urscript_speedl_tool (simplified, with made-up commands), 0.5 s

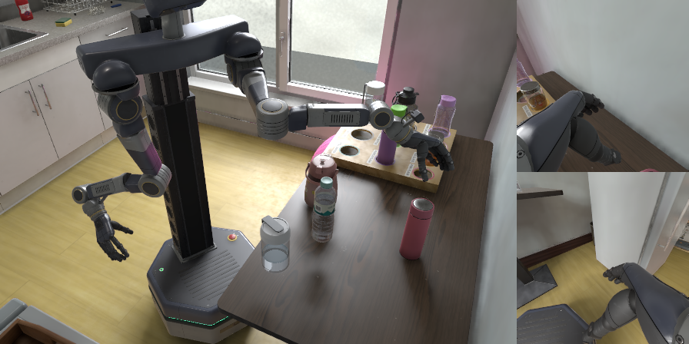R -504 1084 1059, 60 79 6, 9 0 -100, 96, tips 15 -12 123, 21 106 124, 4 106 125, -13 107 122, -28 104 102. L 494 714 959, 32 77 -56, -87 0 -50, 84, tips 15 3 124, 21 -96 126, 4 -96 126, -13 -97 122, -27 -95 107. Base. Camera 1692, -2 59 81, 100 3 0

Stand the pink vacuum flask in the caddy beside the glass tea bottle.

right: speedl(in_tool([0.001, -0.001, 0.000, 0.00, 0.00, 0.00]), a=5)
right: rq_move(0)
right: set_thumb([0.000, 0.000, 0.000])
right: set_index([0.000, 0.000, 0.000])
right: set_middle([0.000, 0.000, 0.000])
right: set_ring([0.000, 0.000, 0.000])
right: set_little([0.000, 0.000, 0.000])
left: speedl(in_tool([-0.002, -0.002, -0.001, 0.00, 0.00, 0.00]), a=5)
left: rq_move(32)
left: set_thumb([0.000, 0.000, 0.000])
left: set_index([0.000, 0.000, 0.000])
left: set_middle([0.000, 0.000, 0.000])
left: set_ring([0.000, 0.000, 0.000])
left: set_little([0.000, 0.000, 0.000])
set_base([-0.183, 0.161, -0.430])
